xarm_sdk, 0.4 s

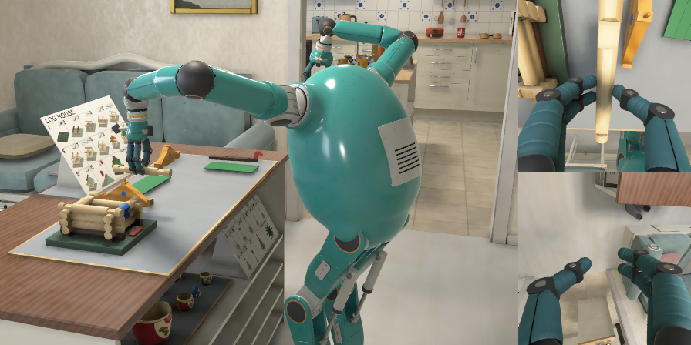R 402 -394 286, 28 -11 -95, 83 52 19, 34, tips 0 -26 145, 12 25 147, -12 25 147. L 368 508 151, 1 -1 -100, 42 -91 1, 17, tips 0 18 145, 12 -16 147, -12 -17 146. Base. Camera -1025 1526 669, 64 -71 -30, -74 -67 -1
right.set_servo_cartesian([402.1, -394.0, 285.8, 168.9, 13.7, 119.3])
right.set_gripper_position(226)
right.move_thumb(0.0, -25.9, 145.4)
right.move_index(11.5, 24.7, 146.7)
right.move_middle(-11.5, 24.7, 146.8)
left.set_servo_cartesian([368.4, 508.4, 151.0, 179.4, -0.3, 25.0])
left.set_gripper_position(116)
left.move_thumb(0.0, 17.6, 145.4)
left.move_index(11.5, -16.5, 146.8)
left.move_middle(-11.5, -16.7, 146.3)
base.move(0.0, 0.0, 0.0)

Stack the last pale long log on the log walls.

right.set_servo_cartesian([402.0, -394.0, 286.1, 168.9, 13.7, 119.3])
right.set_gripper_position(230)
right.move_thumb(0.0, -26.5, 145.6)
right.move_index(11.5, 25.0, 146.8)
right.move_middle(-11.5, 25.0, 146.8)
left.set_servo_cartesian([344.5, 602.8, 153.3, 179.6, -0.5, 25.0])
left.set_gripper_position(18)
left.move_thumb(0.0, 6.8, 140.9)
left.move_index(11.5, -7.4, 143.4)
left.move_middle(-11.5, -8.8, 143.0)
base.move(-0.1, 0.2, 0.0)
